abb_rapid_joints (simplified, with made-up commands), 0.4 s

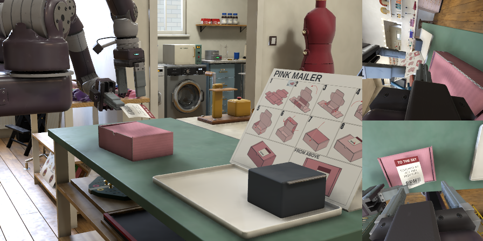R joints -45 17 51 62 -4 46 42, 392 123 199, 9 1 -100, 10 -100 0, 94. L joints 35 31 79 47 -123 -88 -70, 376 184 148, 10 -96 -25, -2 25 -97, 0. Torso joints 847. Base. Camera -153 -1120 357, 49 85 -18, 87 -50 0
T_ROB_R: MoveAbsJ [-44.6,16.9,51.4,61.5,-4.2,46.2,41.7], v10, fine, tool0;
T_ROB_R: g_MoveTo 94.0;
T_ROB_L: MoveAbsJ [35.4,31.1,78.9,46.5,-122.5,-87.7,-70.3], v10, fine, tool0;
T_ROB_L: g_MoveTo 0.0;
Set_torso [847.0];
Set_base [0.0,0.0,0.0];

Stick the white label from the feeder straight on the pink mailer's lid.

T_ROB_R: MoveAbsJ [-43.9,25.2,48.3,55.6,-3.3,47.9,40.3], v100, fine, tool0;
T_ROB_R: g_MoveTo 54.0;
T_ROB_L: MoveAbsJ [37.0,38.5,76.1,42.2,-123.9,-88.3,-70.7], v80, fine, tool0;
Set_base [-0.1,-0.2,0.0];
